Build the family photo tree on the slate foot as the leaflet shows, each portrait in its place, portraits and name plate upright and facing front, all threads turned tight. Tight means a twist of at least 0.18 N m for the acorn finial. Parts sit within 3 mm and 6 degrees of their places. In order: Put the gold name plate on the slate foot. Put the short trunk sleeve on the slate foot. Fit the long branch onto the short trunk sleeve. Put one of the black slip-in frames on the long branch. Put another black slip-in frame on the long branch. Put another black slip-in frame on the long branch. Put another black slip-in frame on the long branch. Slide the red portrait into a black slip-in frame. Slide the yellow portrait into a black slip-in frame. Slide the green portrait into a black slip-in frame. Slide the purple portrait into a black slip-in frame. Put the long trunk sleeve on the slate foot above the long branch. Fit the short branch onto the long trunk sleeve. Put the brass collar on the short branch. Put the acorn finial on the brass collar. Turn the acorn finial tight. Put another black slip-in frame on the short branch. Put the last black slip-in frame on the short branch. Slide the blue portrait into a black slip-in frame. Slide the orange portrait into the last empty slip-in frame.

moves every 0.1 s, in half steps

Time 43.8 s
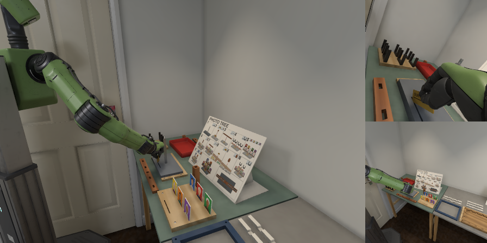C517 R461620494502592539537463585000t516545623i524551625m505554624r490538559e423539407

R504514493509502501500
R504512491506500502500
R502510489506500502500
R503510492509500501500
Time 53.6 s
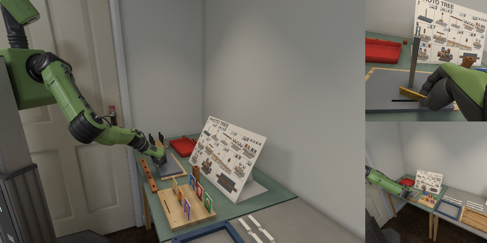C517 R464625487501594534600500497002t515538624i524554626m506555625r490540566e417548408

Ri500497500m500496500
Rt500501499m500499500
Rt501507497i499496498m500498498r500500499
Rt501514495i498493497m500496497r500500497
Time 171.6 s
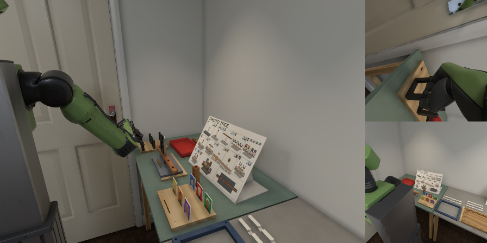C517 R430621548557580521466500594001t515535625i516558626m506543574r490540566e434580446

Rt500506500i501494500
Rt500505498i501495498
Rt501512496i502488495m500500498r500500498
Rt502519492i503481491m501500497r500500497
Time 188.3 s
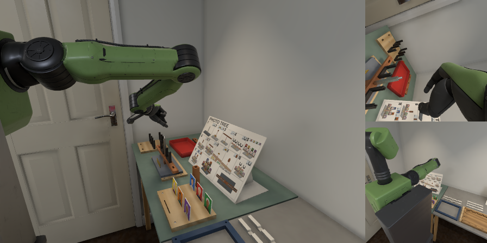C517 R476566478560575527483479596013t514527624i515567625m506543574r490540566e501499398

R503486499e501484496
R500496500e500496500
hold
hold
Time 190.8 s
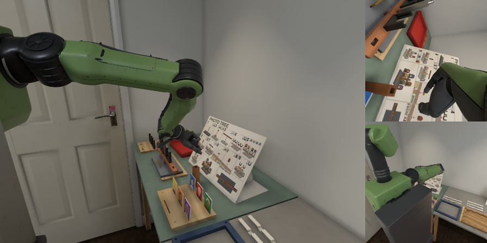C517 R516595456571570492509502600013t514527624i515567625m506543574r490540566e502509387

B523500509
B533500513
B542501516
B549501519
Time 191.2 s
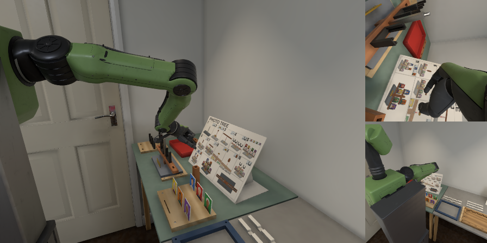C517 R509595475572570494506502600013t514527624i515567625m506543574r490540566e497509404

B555501520
R497500500 B561501522
B566502525
B569502527
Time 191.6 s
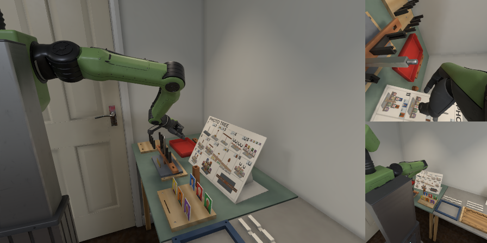C517 R495595508572570499499502600013t514527624i515567625m506543574r490540566e488510436

B570502526
B570502525
B569502525
B566501524
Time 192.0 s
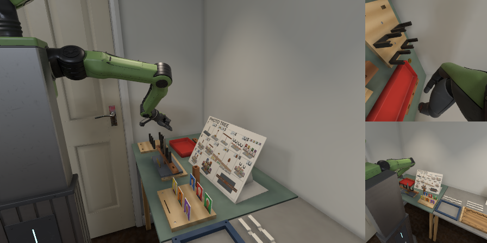C517 R475595546572570505491502600013t514527624i515567625m506543574r490540566e474510474

B562501522
B557501522
B550501520
B542501516
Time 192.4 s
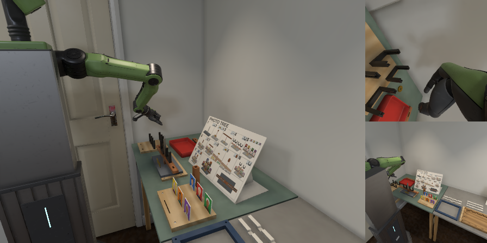C517 R457595576571570509485503599013t514527624i515567625m506543574r490540566e461510503

R502498496 B534501512
B525500508
B515500504
hold
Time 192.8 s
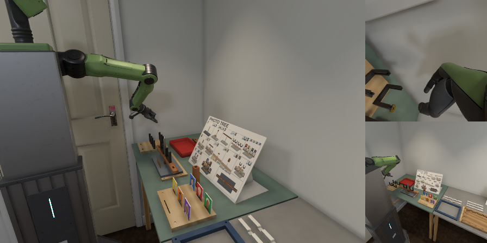C517 R449595588571569511482503598013t514527624i515567625m506543574r490540566e454510516

hold
B500500500
R499504498e500506500
R497520503e500520500
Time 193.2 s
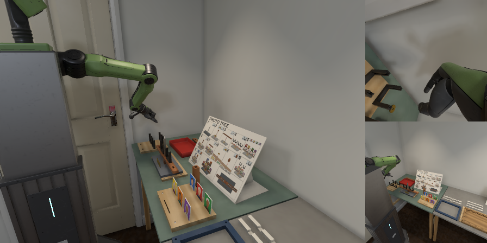C517 R448595588571570511482502598013t514527624i515567625m506543574r490540566e454510517

R498532501e500532500
R502534499e500534500
R502524499e500524500
Re500510500
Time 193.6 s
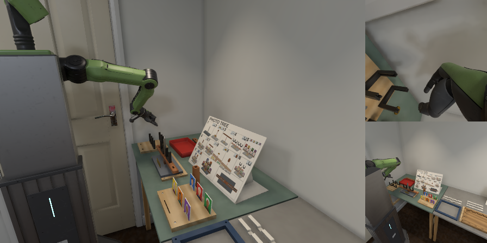C517 R448601589571570511482503598013t514527624i515567625m506543574r490540566e454517517

hold
hold
hold
hold
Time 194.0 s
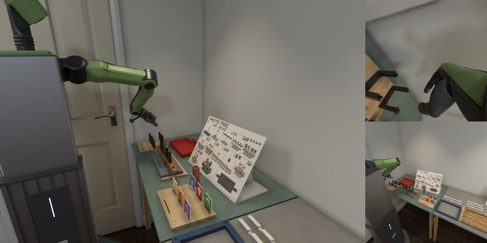C517 R448602589571570511482503598013t514527624i515567625m506543574r490540566e454517517

R490508501500496506500
R478518502499492514500
R467526501496486524500
R459530501495484528500
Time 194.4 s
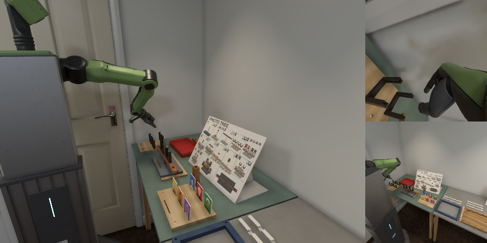C517 R444605589563576514476502597013t514527624i515567625m506543574r490540566e454516517

R460526499493486526500
R466522497495488522500
R475514498496492517500
R483510496497494513500
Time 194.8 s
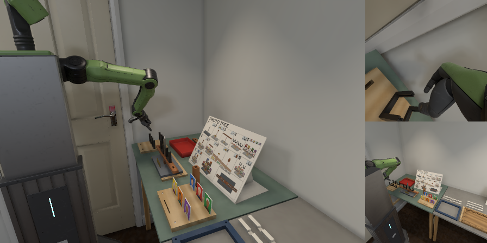C517 R437610589550585516468501595013t514527624i515567625m506543574r490540566e454516517

R492504499
R497502500
hold
hold
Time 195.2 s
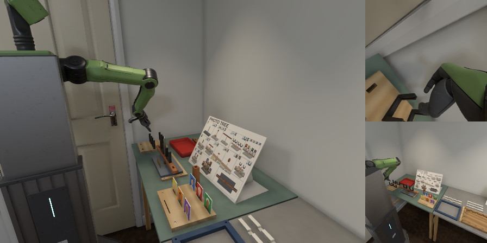C517 R435611589546587516466500594013t514527624i515567625m506543574r490540566e454516517

hold
R497500503501500502500
R497500505500500503500
Re498496504
Re500502497
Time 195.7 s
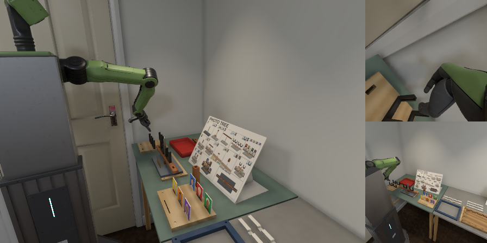C517 R435611589545588516466500594013t514527624i515567625m506543574r490540566e454515518

Re504508489
Re503508487
Re503508487
Re503508487
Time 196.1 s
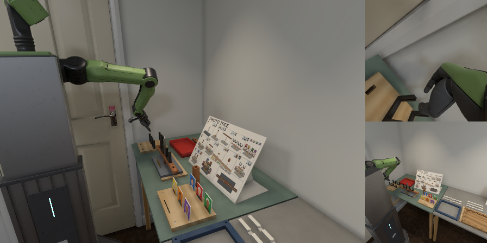C517 R435611589545588516466500594013t514527624i515567625m506543574r490540566e454515518

hold
R500510500e500510500
R500526500e500528500
R500540500e502544496
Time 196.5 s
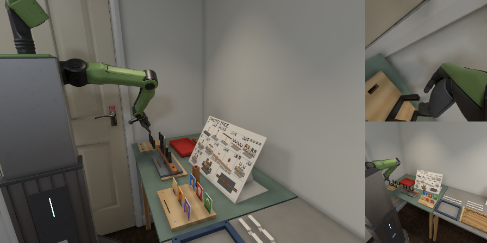C517 R435615589545588516466500594013t514527624i515567625m506543574r490540566e454517518

R498544501e500548497
R498536501e500534506
R498520501e498516507
hold
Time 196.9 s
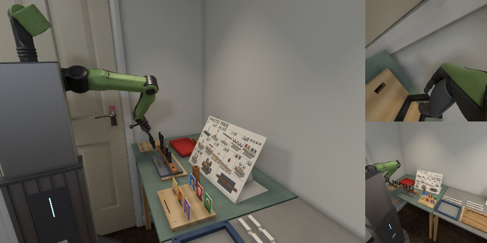C517 R435621590545588516466500594013t514527624i515567625m506543574r490540566e454525518

hold
hold
Rt501503500i500496500
hold
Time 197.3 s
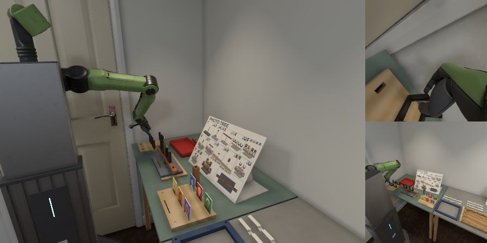C517 R435621589545588516466500594010t515529624i516565625m506543574r490540566e454525518

Rt501503500i500496500
Rt500503500i500496500
Ri500496500
Rt500502500i500496500
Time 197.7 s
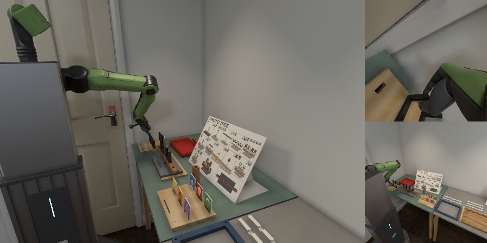C517 R435621589545588516466500594005t515532624i516561625m506543574r490540566e454525518

Rt500503500i501495500
Ri501495500
Rt500503500i501495500
Rt500503500i500496500
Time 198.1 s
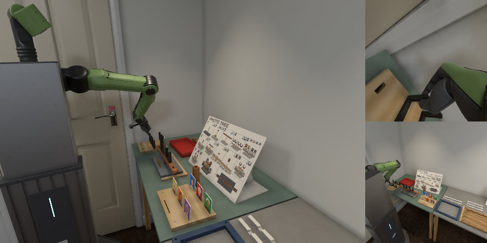C517 R435621589545588516466500594000t515534624i516556626m506543574r490540566e454525518

Rt500499500i500498499
Rt500507498i501491496m500500499r500500499
Rt502514495i503484493m500500497r500500497
Rt502519493i504481492
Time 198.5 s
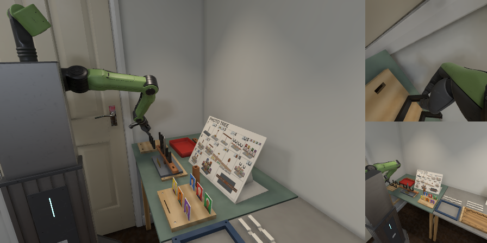C517 R435621589545588516466500594000t515535624i516554625m506543572r490540564e454525518

Rm500500497r500500497
Rm500500497r500500497
Rm500500497
Rm500500497r500500497
Rm500500497r500498498
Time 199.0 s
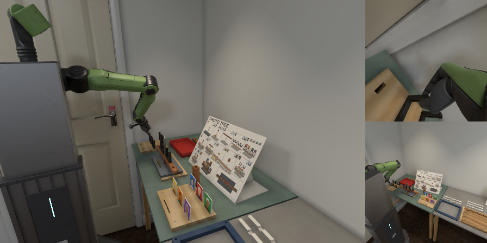C517 R435621589545588516466500594000t515536624i516554625m507543568r490540559e454525518

hold
hold
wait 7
R499498498
R499486498e500486500
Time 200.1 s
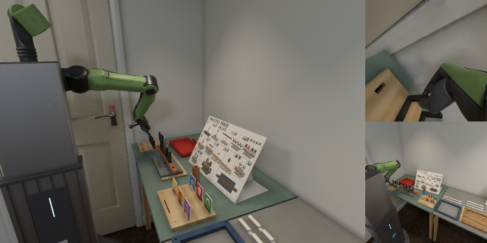C517 R435621589545588516466500594000t515536624i516554625m507543566r490538558e454524518

R500470500e500470497
R502456499e500454503
R500456497e500456500
R499464498e502466496
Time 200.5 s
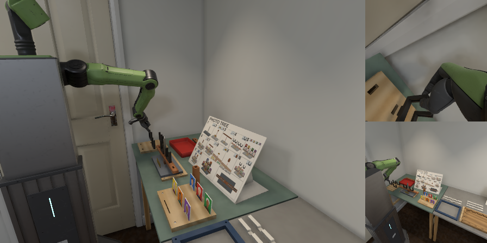C517 R435614589545588516466500594000t515536624i517554625m507543566r490538558e453516519

R500480500e502482496
hold
hold
hold
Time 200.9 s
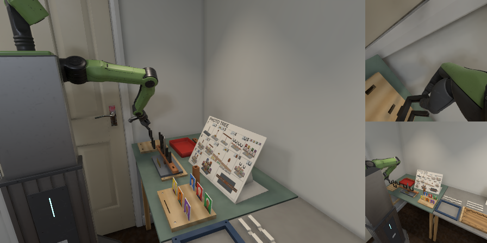C517 R435611589545588516466500594000t515536624i517554625m507543566r490538558e454514518

hold
R477500485498498501500
R454502470497496505500
R433502454494494508500
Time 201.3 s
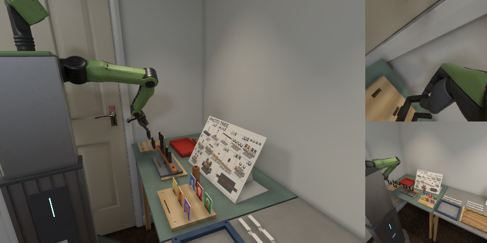C517 R432611587544588516465500594000t515536624i517554625m507543566r490538558e454515518

R420498442491492511500
R415494436492492512500
R415490433492492512500
R418486430490492513500
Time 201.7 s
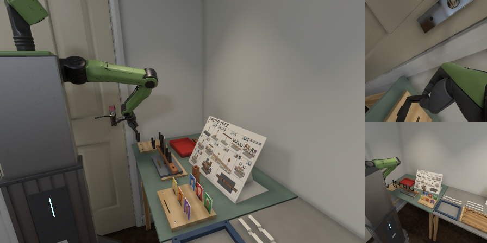C517 R412610573535593513459503591000t515536624i517554625m507543566r490538558e454515516

R421482428490492513500
R424484425490492516500
R430488426488492520500
R447506443488492523500
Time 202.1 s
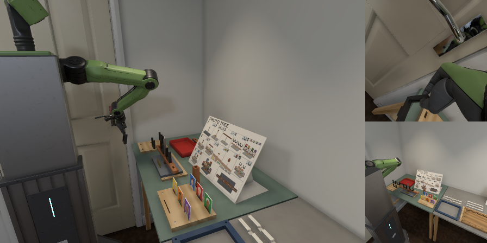C517 R396607557523597508453504588000t515536624i517554625m507543566r490538558e455517514

R468526464489492525500
R489534483491494523500
R499532493494496518500
R502520499498500510500
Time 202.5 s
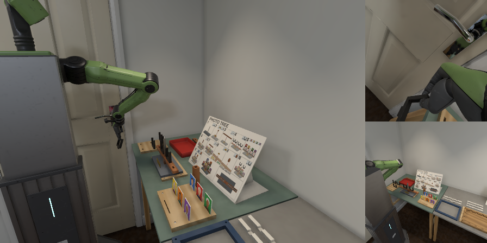C517 R391612552509600502449502586000t515536624i517554625m507543566r490538558e456521507

hold
hold
hold
hold
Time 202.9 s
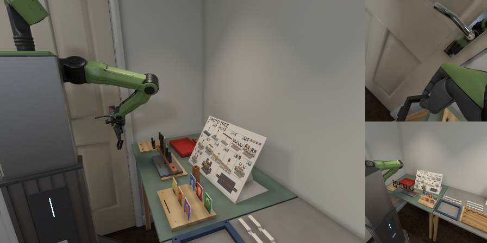C517 R391614552506600502449501586000t515536624i517554625m507543566r490538558e456522506

B496500505
B486500518
B473499536
R501498494500498500500 B461498552
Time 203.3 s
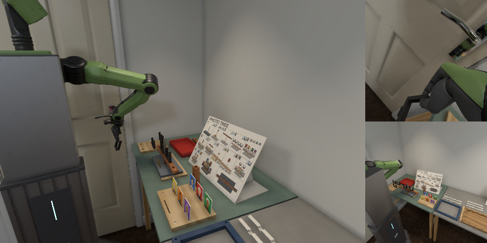C517 R388614550506600502445502584000t515536624i517554625m507543566r490538558e456522506

R501496494 B453498560
R501498497 B452497560
B457498556
B467499543
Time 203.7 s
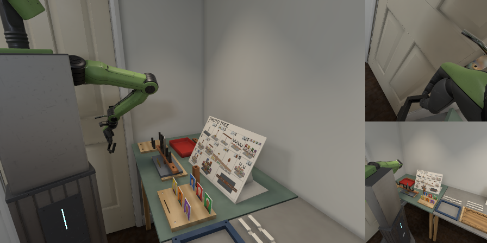C517 R380613537505600503430501571000t515536624i517554625m507543566r490538558e454522509

B480499525
B493500507
R497502503 B500500488
B501500471
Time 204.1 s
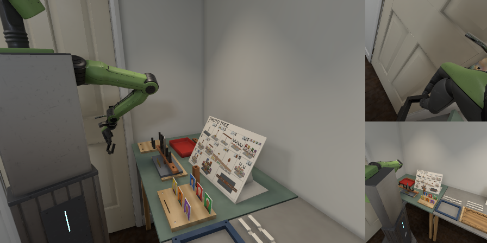C517 R380614535505600503428501570000t515536624i517554625m507543566r490538558e455522508

R502502499500502500500 B500500457
B500500445
B500500436
B500500429
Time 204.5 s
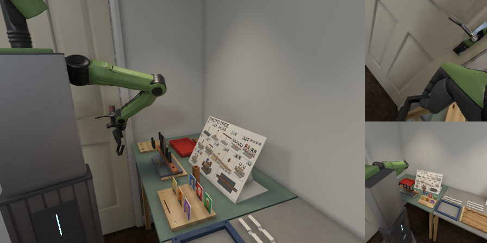C517 R400614530506600502443501582000t515536624i517554625m507543566r490538558e467522492

B500500426
R500500500 B500500426
B500500429
B500500435
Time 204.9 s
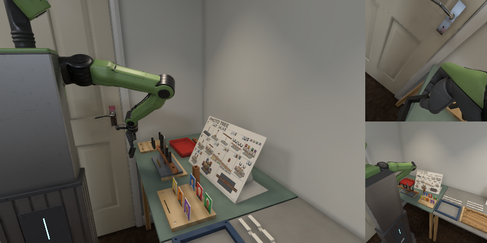C517 R422614520506600501462501592000t515536624i517554625m507543566r490538558e479522468

B500500443
B500500455
R499498502 B500500469
B500500484
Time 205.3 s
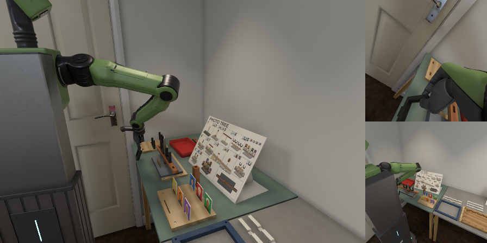C517 R433614512506600500473501596000t515536624i517554625m507543566r490538558e484522452

hold
R497500500
hold
hold
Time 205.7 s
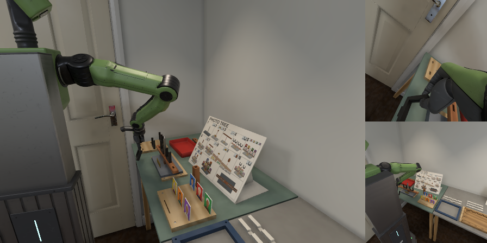C517 R433614512506600500473501596000t515536624i517554625m507543566r490538558e484522451

R500498500
R499488502499500494500
R498476503499502487500
R500462507502502480500
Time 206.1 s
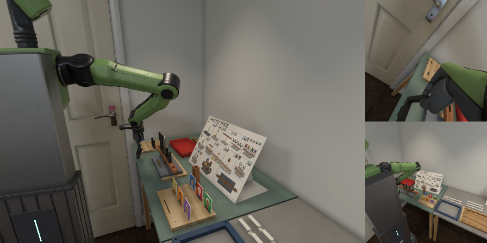C517 R433610513512599500474503597000t515536624i517554625m507543566r490538558e484520454

R508454516504500473500
R528464537507498473500
R546478557511496474500
R557488565512494476500
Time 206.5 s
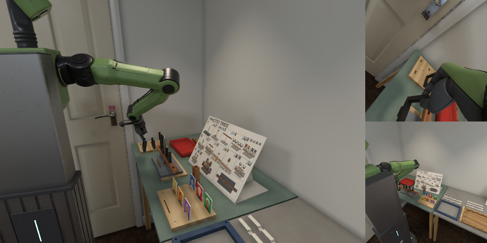C517 R441604522531595507473502596000t515536624i517554625m507543566r490538558e485516461

R558492563509494480500
R555494561510494483500
R550492557509494484500
R542492544506496487500
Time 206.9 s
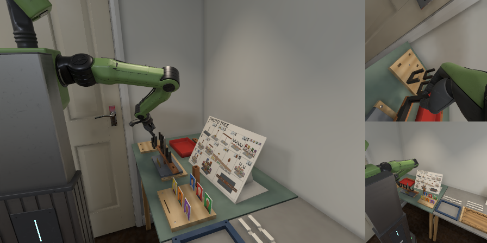C517 R453602535542590514469500595000t515536624i517554625m507543566r490538558e484514465

R532492535507498490500
R518496520
R505498506
hold
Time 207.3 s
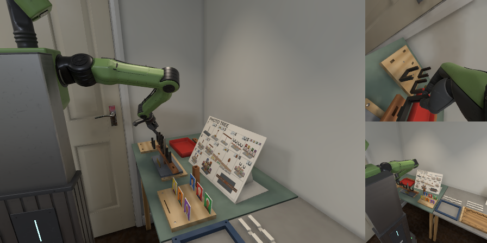C517 R456601538545588516468499595000t515536624i517554625m507543566r490538558e484515464

hold
hold
R500506500e500506500
R500512500e500512500
R499514502e499514502
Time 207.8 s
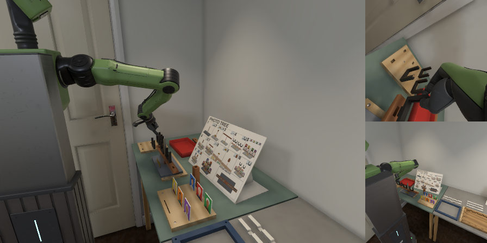C517 R456602538545588516468499595000t515536624i517554625m507543566r490538558e484516464

Re500508503
hold
hold
R500500497
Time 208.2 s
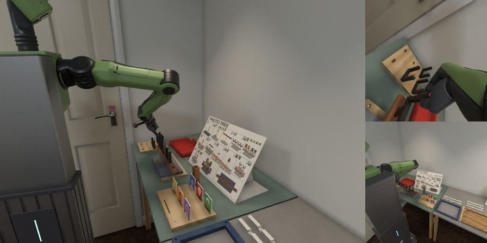C517 R456603539545588516468498595000t515536624i517554625m507543566r490538558e484517464

hold
R500502500500498500500
R500506500499498502500
R503508500500498503500
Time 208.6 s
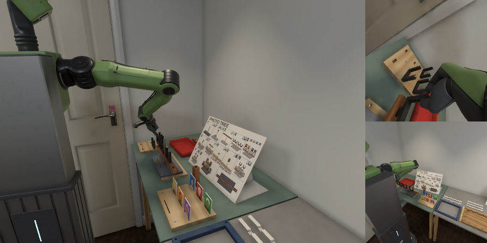C517 R456604538544588516467499595000t515536624i517554625m507543566r490538558e484517464

R503508500
R503506500500500503500
R502504501
R502504501502500501500
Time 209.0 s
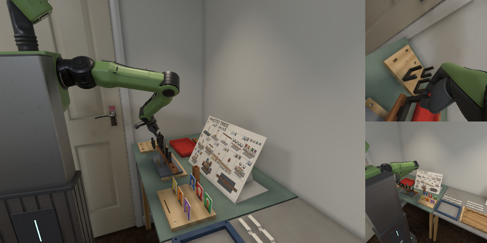C517 R457606538543589517467498594000t515536624i517554625m507543566r490538558e484519463

R500506500
hold
R498502499
hold
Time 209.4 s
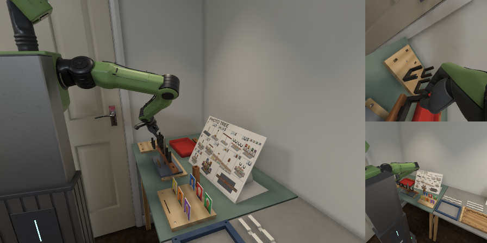C517 R457606538543589517467497594000t515536624i517554625m507543566r490538558e484522460

R500500500
hold
hold
R501506498502500501500
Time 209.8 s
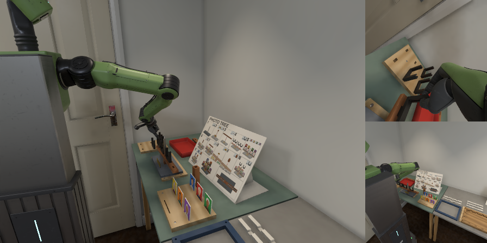C517 R457606539543589517467497594000t515536624i517554625m507543566r490538558e484522460

R501512498500500503500
R501510498
R500506500502500501500
hold
